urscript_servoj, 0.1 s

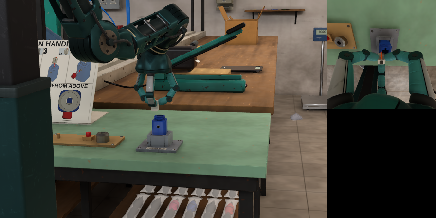R joints 26 22 83 42 -100 98, 504 -123 116, 5 0 -100, -43 -90 -2, 15, tips 0 -17 136, 14 8 137, -13 7 136. Torso joints 757. Base. Camera -844 -527 393, 94 27 -20, 27 -96 -2
servoj([0.4523, 0.3922, 1.4449, 0.7302, -1.7392, 1.7137])
rq_move(229)
set_thumb([0.000, -0.017, 0.136])
set_index([0.014, 0.008, 0.137])
set_middle([-0.013, 0.007, 0.136])
set_torso([0.757])
set_base([0.000, 0.000, 0.0000])

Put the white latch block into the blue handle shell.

servoj([0.4713, 0.4090, 1.4151, 0.7260, -1.7427, 1.6882])
rq_move(254)
set_thumb([0.000, -0.013, 0.133])
set_index([0.010, 0.003, 0.134])
set_middle([-0.013, 0.005, 0.136])
set_base([0.000, 0.000, -0.0004])
